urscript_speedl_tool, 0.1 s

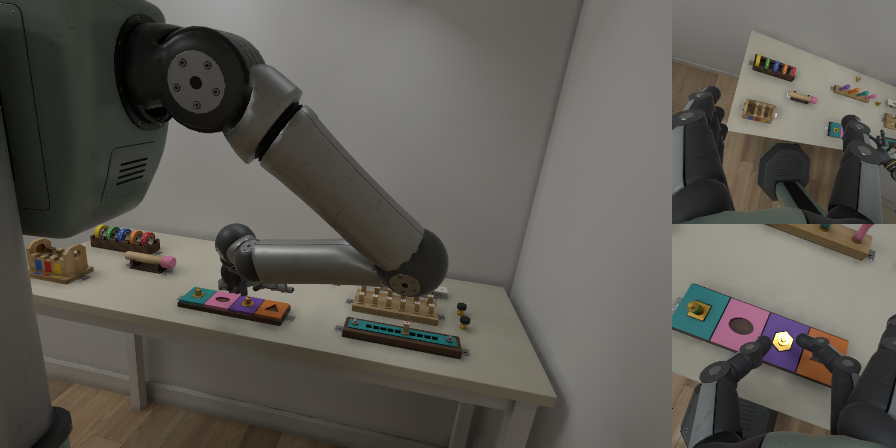R -178 450 841, -5 75 66, 97 -12 21, 26, tips 0 -23 145, 23 102 130, 0 21 147, -23 102 129. L -730 81 913, 24 77 60, 97 -25 -7, 126, tips 0 76 145, 23 -74 147, 0 -74 147, -23 -74 147. Base. Camera 520, 3 30 95, 100 -9 0

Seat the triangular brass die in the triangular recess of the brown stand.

speedl(in_tool([0.048, 0.013, -0.033, -0.03, -0.01, 0.03]), a=5) # right
rq_move(202) # right
set_thumb([0.000, 0.000, 0.000]) # right
set_index([0.000, 0.000, 0.000]) # right
set_middle([0.000, 0.000, 0.000]) # right
set_ring([0.000, 0.000, 0.000]) # right
speedl(in_tool([0.000, 0.000, 0.000, 0.00, 0.00, 0.00]), a=5) # left
rq_move(0) # left
set_thumb([0.000, 0.000, 0.000]) # left
set_index([0.000, 0.000, 0.000]) # left
set_middle([0.000, 0.000, 0.000]) # left
set_ring([0.000, 0.000, 0.000]) # left
set_base([0.000, 0.000, 0.00])
